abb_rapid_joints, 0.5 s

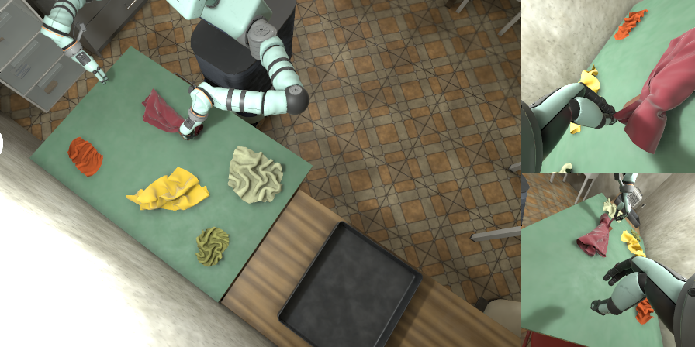R joints 90 75 -35 96 143 -99 -2, 595 -214 104, 0 0 -100, 23 97 0, 40, tips 13 13 105, 18 66 105, 3 66 105. L joints 124 86 -84 125 96 -78 85, 582 192 67, 0 0 -100, -99 17 0, 0, tips 10 -37 104, 18 -37 104, 4 -37 105. Torso joints 38. Base. Camera 797 667 1245, -20 -15 -97, -57 82 -1
T_ROB_R: MoveAbsJ [90.4,75.5,-35.3,95.6,142.5,-98.9,-2.2], vmax, fine, tool0;
T_ROB_R: g_MoveTo 40.3;
T_ROB_R: Set_thumb [12.7,12.6,104.5];
T_ROB_R: Set_index [17.7,65.5,105.4];
T_ROB_R: Set_middle [3.3,65.6,105.4];
T_ROB_L: MoveAbsJ [124.2,86.4,-84.1,124.9,96.3,-77.9,85.4], vmax, fine, tool0;
T_ROB_L: g_MoveTo 0.0;
T_ROB_L: Set_thumb [10.0,-36.8,104.0];
T_ROB_L: Set_index [17.9,-37.0,103.6];
T_ROB_L: Set_middle [3.5,-37.0,105.1];
Set_torso [38.5];
Set_base [0.0,0.0,0.0];

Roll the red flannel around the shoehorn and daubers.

T_ROB_R: Set_thumb [12.6,12.7,104.5];
T_ROB_R: Set_index [18.2,65.7,105.1];
T_ROB_R: Set_middle [3.2,66.4,105.0];
T_ROB_L: MoveAbsJ [123.1,91.8,-82.9,124.1,98.6,-75.9,78.1], vmax, fine, tool0;
T_ROB_L: Set_thumb [17.9,-69.6,83.9];
T_ROB_L: Set_index [13.8,-16.8,90.7];
T_ROB_L: Set_middle [4.7,-26.9,98.5];
